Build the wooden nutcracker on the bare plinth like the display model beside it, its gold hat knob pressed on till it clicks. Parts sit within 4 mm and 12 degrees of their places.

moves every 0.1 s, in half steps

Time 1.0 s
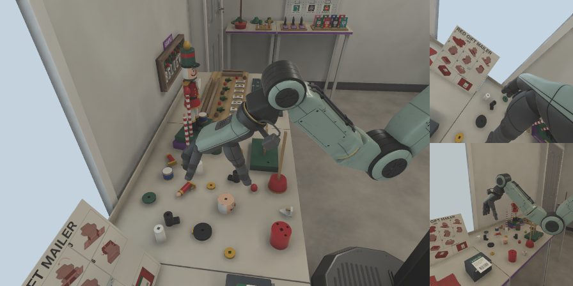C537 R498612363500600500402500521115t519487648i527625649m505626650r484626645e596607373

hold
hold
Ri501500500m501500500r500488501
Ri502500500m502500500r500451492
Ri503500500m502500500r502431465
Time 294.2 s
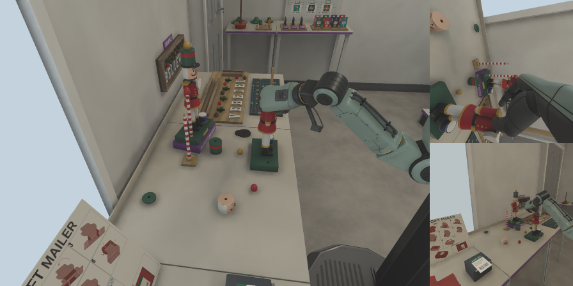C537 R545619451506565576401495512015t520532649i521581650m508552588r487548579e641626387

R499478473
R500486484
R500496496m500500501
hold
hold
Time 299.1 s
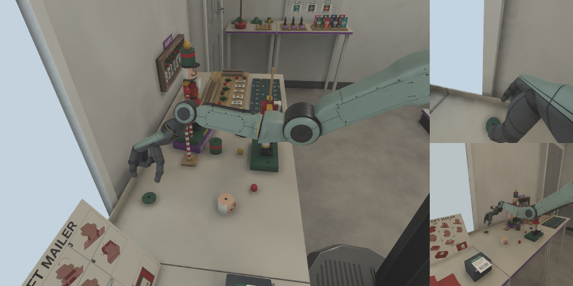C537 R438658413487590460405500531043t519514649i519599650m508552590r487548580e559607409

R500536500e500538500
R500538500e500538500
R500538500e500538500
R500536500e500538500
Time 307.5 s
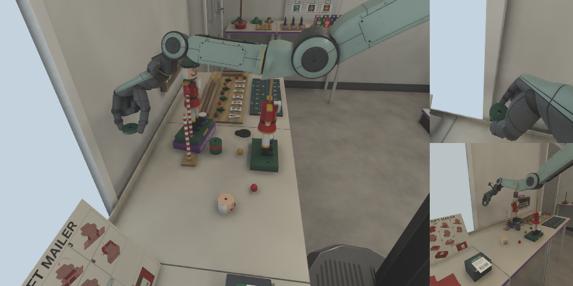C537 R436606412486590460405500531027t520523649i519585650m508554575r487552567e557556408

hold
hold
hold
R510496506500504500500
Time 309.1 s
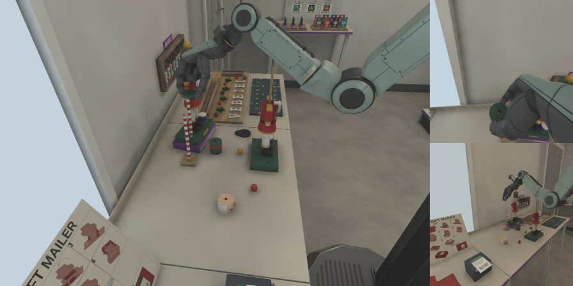C537 R480592439474590466419499559027t520523649i520585650m508554575r487552567e590584411

R584466550499516498500
R583468548499516498500
R585468547499516498500
R587468546499518498500
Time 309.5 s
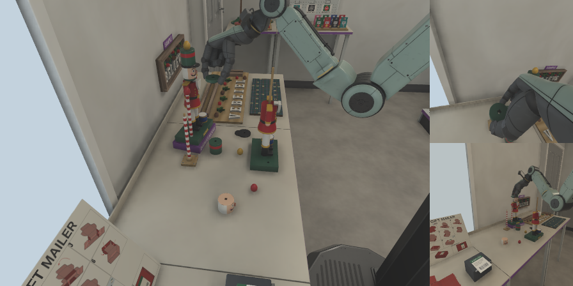C537 R499585449470590469428499569027t521523649i520585650m508554575r487552567e599588413

R589468545499518498500
R589472545501518497500
R590474544501518497500
R589478542499518498500
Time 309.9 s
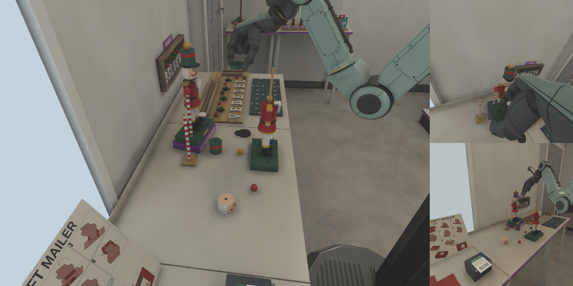C537 R519578459466590474438499579027t521523649i520585650m508554575r487552567e607590414

R591482541499518498500
R595490539501518497500
R595496539501516497500
R586502533499514498500
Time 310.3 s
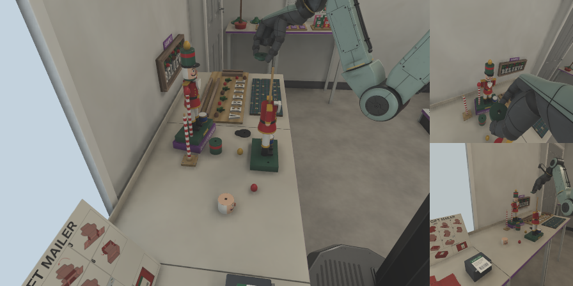C537 R539576467463590479450499586027t521523649i520585650m508554575r487552567e615592414

R574508528499512498500
R554512520501508497500
R535512515501506497500
R518508508
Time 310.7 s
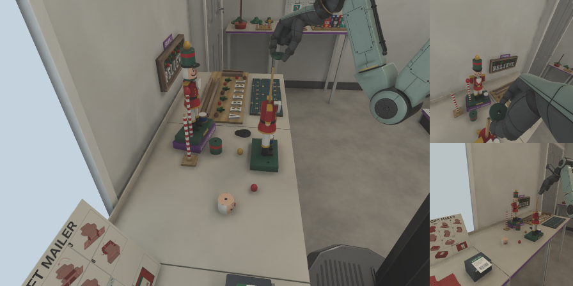C537 R552578472462590481456500590027t521523649i520585650m508554575r487552567e622594412

hold
hold
hold
hold
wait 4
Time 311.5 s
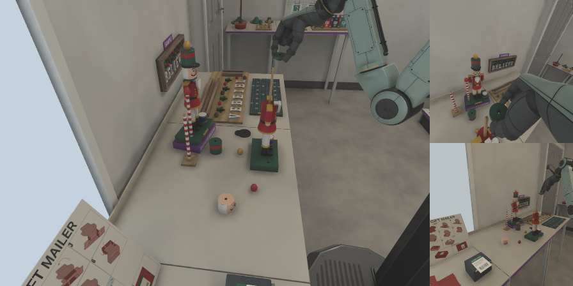C537 R553578472462591482456500590027t521523649i520585650m508554575r487552567e622594412

R494502494
R487504489501498502500
R481504483499496503500
R478506480499494503500
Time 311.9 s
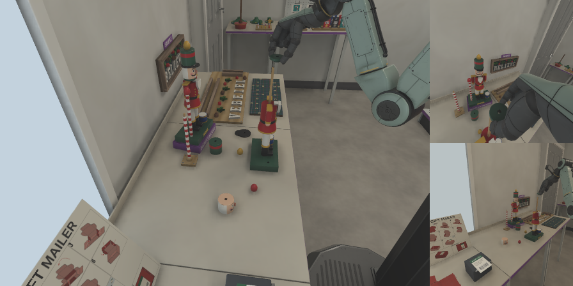C537 R550579469461590481455500589027t521523649i520585650m508554575r487552567e622595410

R481508483
R489510488499498503500t500517497
R494510494
R499512498
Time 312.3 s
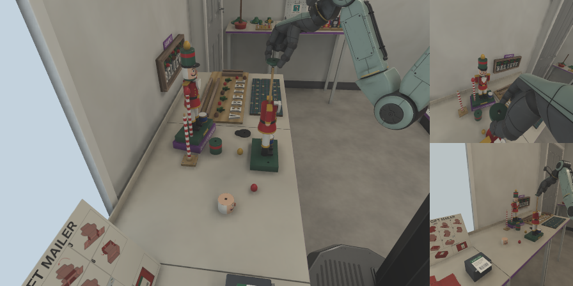C537 R547581467461590480453499588027t520523649i520585650m508554575r487552567e623595408

R500512500
R500510500
R500508500
R500508500
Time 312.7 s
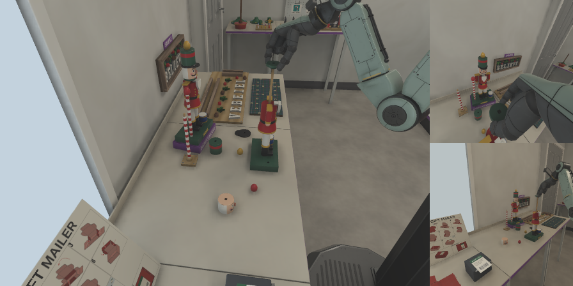C537 R547584467461590480453499588027t520523649i520585650m508554575r487552567e624596406

R500506500
R500502500
hold
hold
R500510500
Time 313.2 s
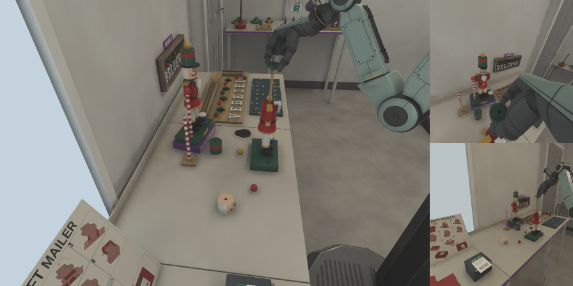C537 R547584467460590480453499588027t520523649i520585650m508554575r487552567e624596406

R500524500
R502538499
R500546500
R500554500
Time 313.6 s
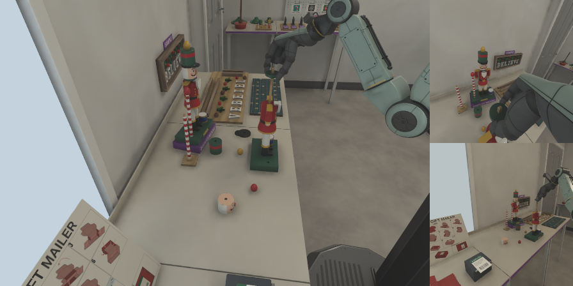C537 R547593467461590480453499588027t520523649i520585650m508554575r487552567e628597401

R500556500
R500558500
R502558499
R502556499
